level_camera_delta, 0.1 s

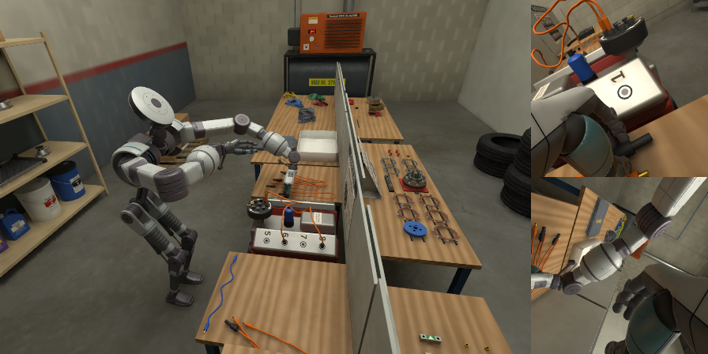R -96 707 1490, 99 15 7, -7 0 100, 45, tips 21 25 153, 34 91 154, 9 91 154. L 100 1126 1629, -11 99 -3, 15 4 99, 19, tips 21 -36 154, 34 -76 155, 9 -75 155. Base. Camera 1148, -2 52 85, 100 4 0

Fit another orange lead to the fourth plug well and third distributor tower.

R500500500t500500500m500500500 L500502500500500500485t501493498i500504499m500504500 B500500500
